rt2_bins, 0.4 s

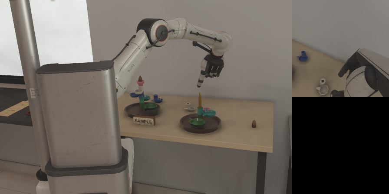R 641 -455 174, 8 35 -93, 96 -28 -2, 27, tips 22 33 177, 22 100 178, 9 62 105, -14 57 94, -30 56 85. Camera -998 -198 668, 95 2 -32, 0 -100 -6

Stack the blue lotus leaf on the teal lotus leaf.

0 187 151 132 129 127 71 206 128 128 128 128 128 128 128 128 129 128 128 128 128 128 128
